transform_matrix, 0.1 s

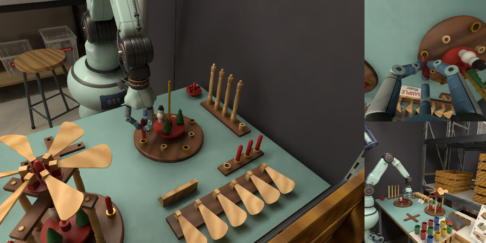R 416 -41 905, 0 1 -100, 21 98 1, 9, tips 0 -12 147, 11 7 147, -11 7 147. Base. Camera 1016 -296 1432, -65 44 -62, 54 84 4
matrix: -0.977 0.212 0.003 0.416 0.212 0.977 0.008 -0.041 -0.001 0.008 -1.000 0.905; gripper: 0.009; thumb: 0.000 -0.012 0.147; index: 0.011 0.007 0.147; middle: -0.011 0.007 0.147
base: 0.000 0.000 0.000

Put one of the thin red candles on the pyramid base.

matrix: -0.977 0.212 -0.004 0.411 0.212 0.977 0.006 -0.042 0.005 0.005 -1.000 0.897; gripper: 0.000; thumb: 0.000 -0.006 0.145; index: 0.002 0.002 0.143; middle: -0.002 0.002 0.142
